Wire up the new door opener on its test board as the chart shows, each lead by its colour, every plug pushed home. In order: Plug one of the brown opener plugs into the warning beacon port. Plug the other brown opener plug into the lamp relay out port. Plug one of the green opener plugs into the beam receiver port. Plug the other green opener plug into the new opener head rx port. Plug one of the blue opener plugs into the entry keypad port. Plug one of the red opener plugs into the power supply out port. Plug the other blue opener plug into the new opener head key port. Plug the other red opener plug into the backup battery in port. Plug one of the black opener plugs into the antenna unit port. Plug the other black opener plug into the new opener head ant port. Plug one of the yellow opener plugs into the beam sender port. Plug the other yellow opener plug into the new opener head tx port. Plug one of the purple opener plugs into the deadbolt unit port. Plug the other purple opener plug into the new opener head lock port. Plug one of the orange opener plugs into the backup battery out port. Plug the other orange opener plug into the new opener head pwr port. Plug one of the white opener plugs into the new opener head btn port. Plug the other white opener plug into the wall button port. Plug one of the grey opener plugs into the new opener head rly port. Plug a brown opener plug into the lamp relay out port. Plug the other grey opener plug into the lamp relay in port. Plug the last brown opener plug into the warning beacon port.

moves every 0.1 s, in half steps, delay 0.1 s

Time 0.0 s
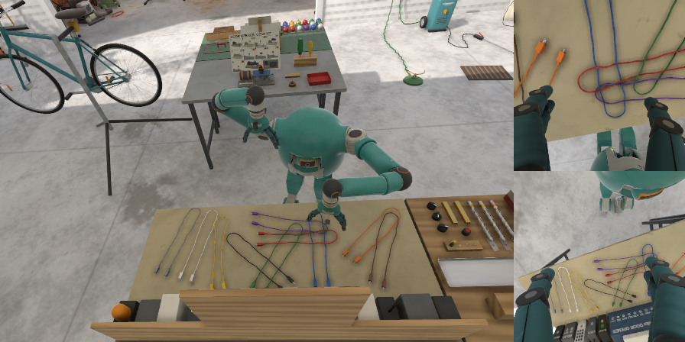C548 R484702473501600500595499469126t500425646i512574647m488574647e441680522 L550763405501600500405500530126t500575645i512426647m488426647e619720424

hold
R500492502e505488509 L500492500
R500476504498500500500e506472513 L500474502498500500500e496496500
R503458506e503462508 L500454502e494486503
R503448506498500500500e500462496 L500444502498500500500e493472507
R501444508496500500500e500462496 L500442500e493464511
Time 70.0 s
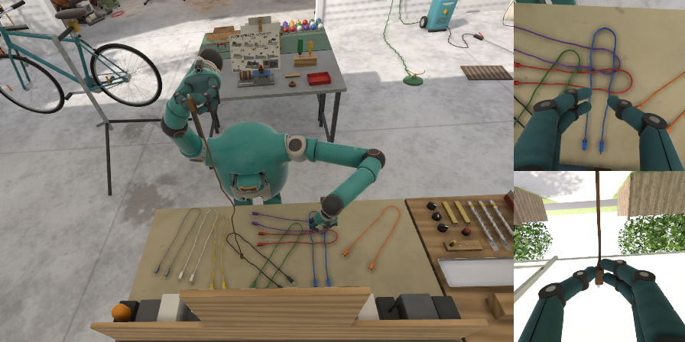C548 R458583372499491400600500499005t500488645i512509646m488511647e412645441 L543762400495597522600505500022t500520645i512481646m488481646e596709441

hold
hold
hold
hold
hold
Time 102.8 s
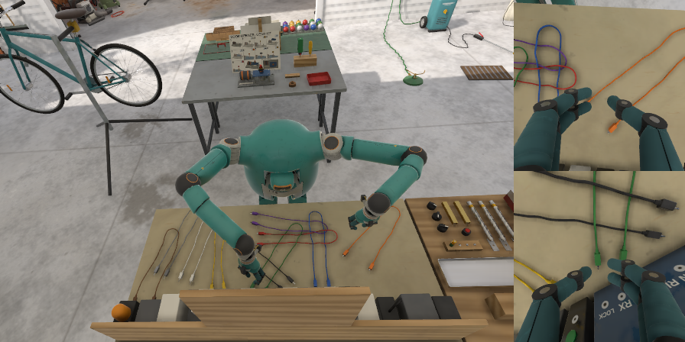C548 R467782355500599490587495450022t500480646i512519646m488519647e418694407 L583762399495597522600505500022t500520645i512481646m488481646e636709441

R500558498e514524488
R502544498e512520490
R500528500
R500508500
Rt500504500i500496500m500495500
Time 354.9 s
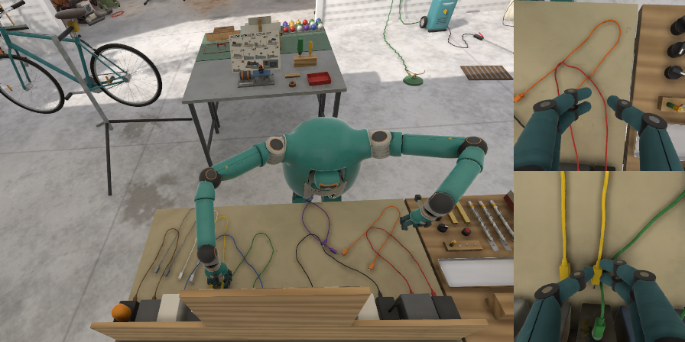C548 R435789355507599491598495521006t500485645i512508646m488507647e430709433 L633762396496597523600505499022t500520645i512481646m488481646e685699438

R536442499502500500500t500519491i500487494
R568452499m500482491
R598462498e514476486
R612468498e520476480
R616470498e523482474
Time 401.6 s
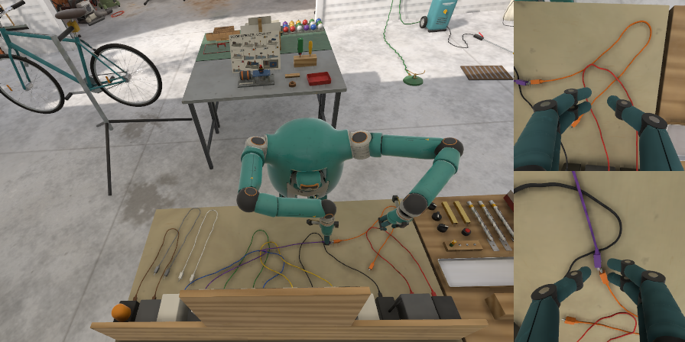C548 R551786398509600503517495598023t500479645i512519646m488519647e474708398 L612762396496597523600505499022t500520645i512481646m488481646e664699439

R498538500
R492526500
R486512502
R482504502
R480500502
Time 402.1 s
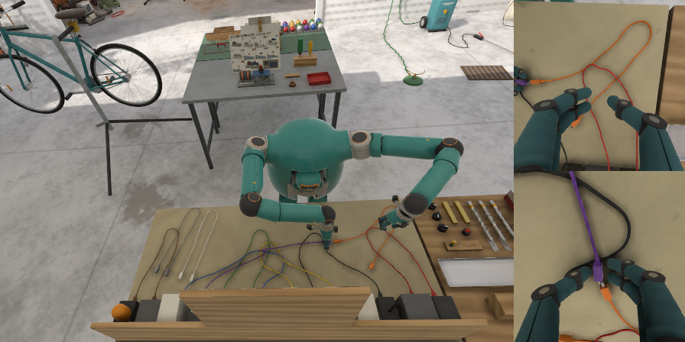C548 R549793398509600503517495598023t500479645i512519646m488519647e472711397 L612762396496597523600505499022t500520645i512481646m488481646e664699439

R484500504
R498502500e502494502
R512502496t500501500
R512500498
hold
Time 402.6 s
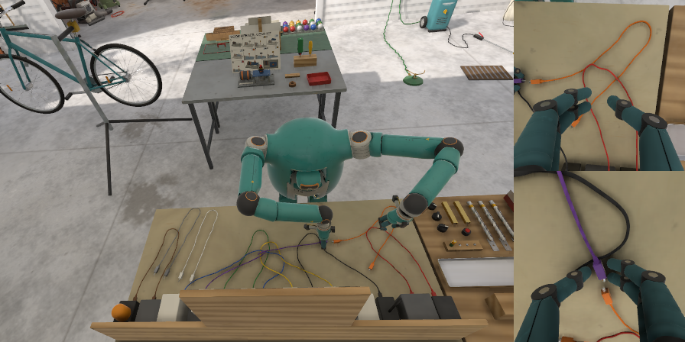C548 R548793398509600503517495598022t500480645i512519646m488519647e473710398 L612762396496597523600505499022t500520645i512481646m488481646e664698439

hold
hold
hold
hold
R500480500t500499500
R500460500500496500500
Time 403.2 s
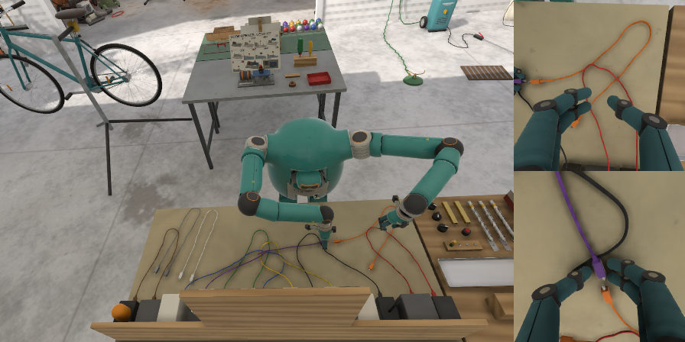C548 R549793399509600503517495598022t500480645i512519646m488519647e472709398 L612762396496597523600505499022t500520645i512481646m488481646e664698439

R494448498500484498500
R488450498500472498500
R486466498500464498500
R488486498500462496500t500501500
R492496500502476498500
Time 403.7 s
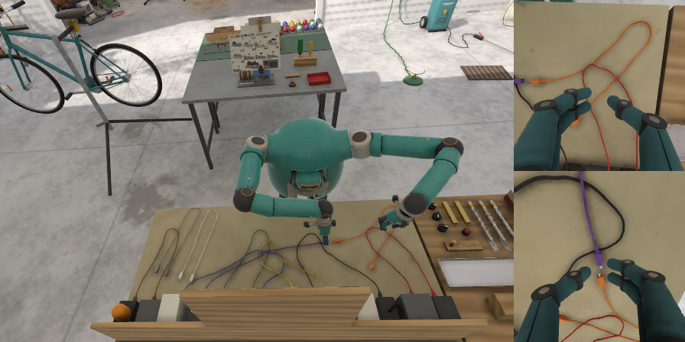C548 R546781398510599505494495600023t500479645i512519646m488519647e467706399 L612762396496597523600505499022t500520645i512481646m488481646e664698439

R496498500500492500500
hold
hold
hold
R514520502e520506496
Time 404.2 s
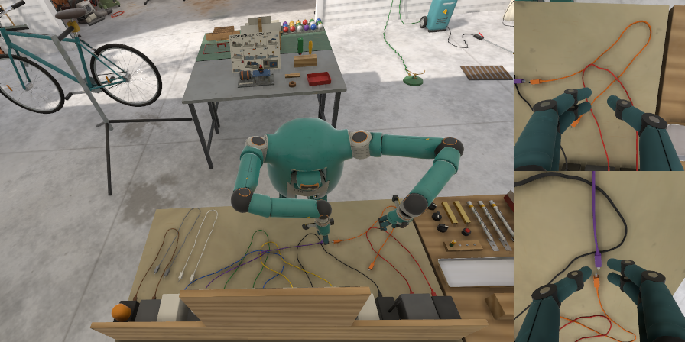C548 R546781398510599506487495599022t500480645i512519646m488519647e467706399 L612762396496597523600505499022t500520645i512481646m488481646e664698439

R526540503500500502500e534516493
R520550502e528528493
R508548500e514528496
R488536500e494520498
R472518497e476506503
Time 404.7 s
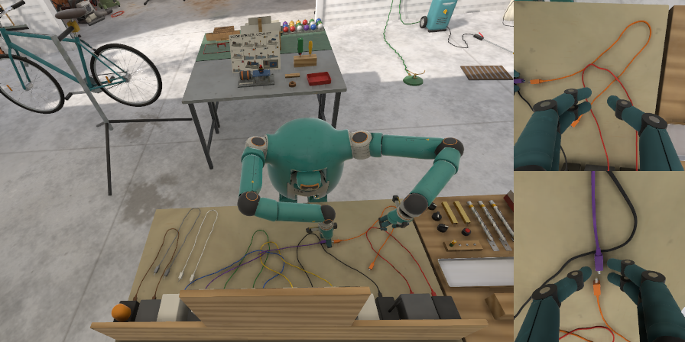C548 R549792399509599506487495599022t500480645i512519646m488519647e472712397 L612762396496597523600505499022t500520645i512481646m488481646e664699439

R464506495
R466502497
R492502500
R516502504i500501501
R520502502
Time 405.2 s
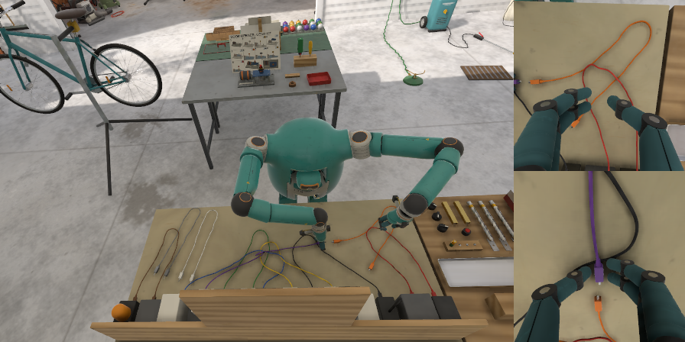C548 R544793398509599506487495599022t500480645i512519646m488519647e468712398 L612762396496597523600505499022t500520645i512481646m488481646e664698439

Rt500499500
hold
hold
hold
Rt500498501
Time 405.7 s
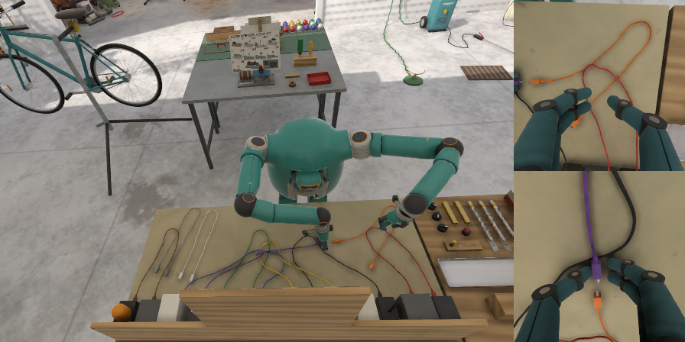C548 R546793398509599506487495599022t500481645i512519647m488519647e469712398 L612762396496597523600505499022t500520645i512481646m488481646e664698439

hold
hold
R500496500
R500474500
R498450498500498500500
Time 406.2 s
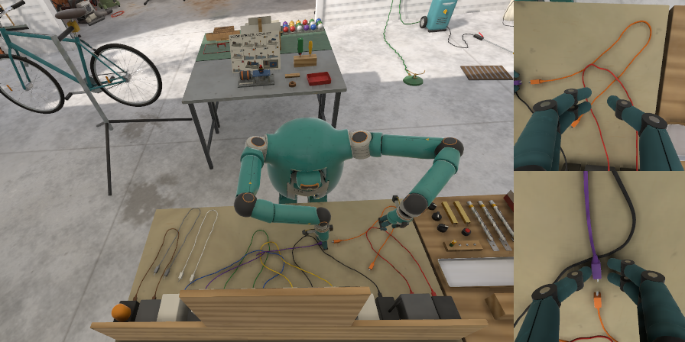C548 R545792398509599506487495599023t500479646i512519647m488519647e469711398 L612762396496597523600505499022t500520645i512481646m488481646e664699439

R490444494500494500500t500501500
R484454492500492502500
R488474494
hold
hold
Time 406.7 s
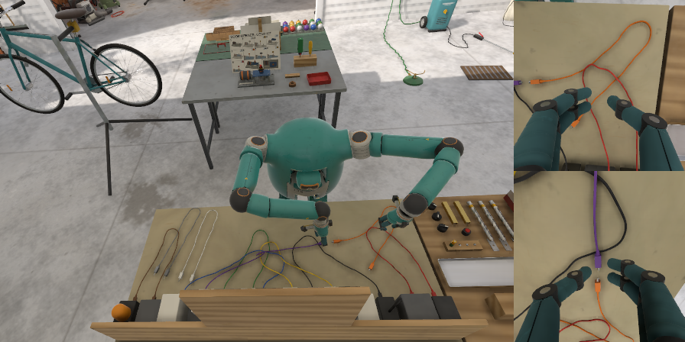C548 R543781397508599506483495598022t500480646i512519647m488519647e465706399 L612762396496597523600505499022t500520645i512481646m488481646e664698439

hold
hold
R510520500500502498500e510506498
R520540502502504498500e520518494
R516550502
R504548500
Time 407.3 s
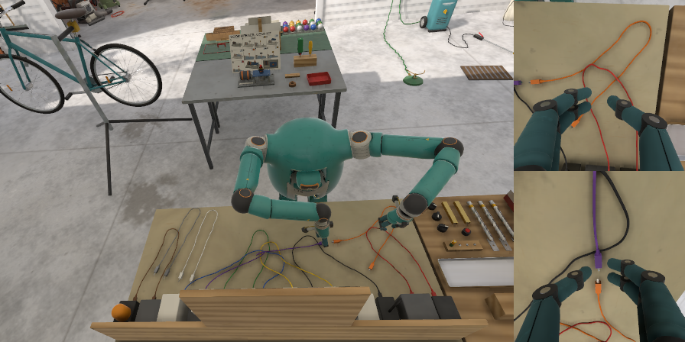C548 R545786397509599507484495599022t500480646i512519647m488519647e468707398 L612762396496597523600505499022t500520645i512481646m488481646e664699439

R486532498
R476518499
R484506498
R496504498
R502504500
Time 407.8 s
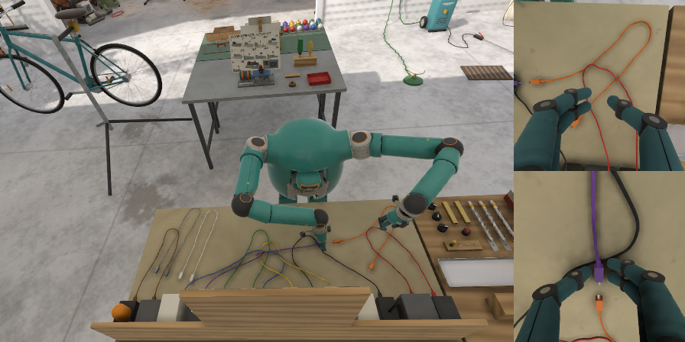C548 R543793397509599507484495599022t500480646i512519647m488519647e466712398 L612762396496597522600505499022t500520645i512481646m488481646e664699439

Ri500499500
hold
hold
hold
R500478500t500499499i500499500
R500452500
